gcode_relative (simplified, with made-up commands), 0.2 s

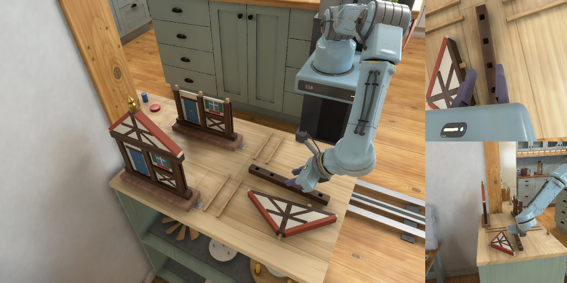R 640 63 52, -4 -70 -72, -100 6 0, 36. Base. Camera 1226 211 716, -60 -44 -67, -52 85 -9

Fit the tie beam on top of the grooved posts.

G91 G1 X0.5 Y-5.0 Z-11.0 A0.5 B0.0 C0.0 S35.8
